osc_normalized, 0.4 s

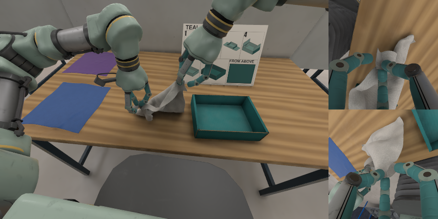R 446 8 1034, 1 38 -93, -86 -47 -20, 16, tips 0 -6 145, 26 15 146, -8 9 146. L 410 156 938, 0 0 -100, 58 82 0, 15, tips 0 5 144, 25 -15 146, -10 -7 145. Base. Head 9 49. Camera 103 12 1278, 65 10 -75, 15 -99 0

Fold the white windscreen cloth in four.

[-0.008, 0.058, 0.117, -0.088, 0.005, 0.000, 0.98, 0.000, 0.000, 0.000, 0.000, 0.000, 0.000, 0.000, 0.000, 0.000, 0.045, 0.134, 0.241, -0.004, 0.001, 0.029, 1.00, 0.000, 0.000, 0.000, 0.000, 0.000, 0.000, 0.000, 0.000, 0.000, 0.000, 0.000, 0.000, 0.000, 0.000]
